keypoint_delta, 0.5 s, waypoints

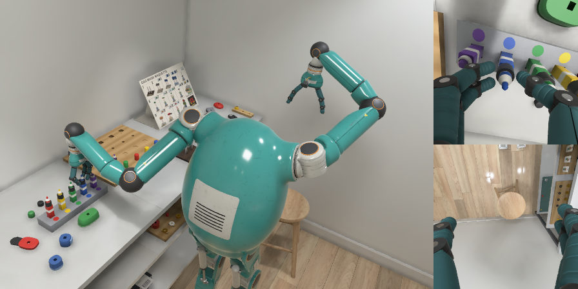R 444 663 1380, 0 100 0, -85 0 52, 126, tips 0 -75 146, 12 74 147, -12 74 147. L -474 1002 1189, 1 100 0, -33 1 -95, 27, tips 0 22 145, 12 -21 147, -12 -21 146. Base. Camera 1896, 5 55 84, 100 -9 0

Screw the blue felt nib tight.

R500501500500499499500499499 L499501500504501507497501492t500496500i500505500m500504500 B500500500
